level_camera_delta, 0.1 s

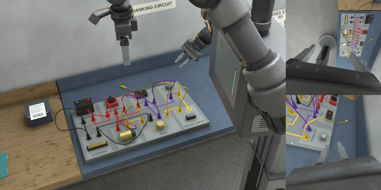R 146 983 1476, -71 69 -16, -58 -44 68, 28. L -87 546 904, 0 100 0, -12 0 99, 110. Base. Camera 1135, -3 63 78, 100 5 0

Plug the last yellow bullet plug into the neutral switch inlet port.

R468500525523478509500 L500500500 B500500500
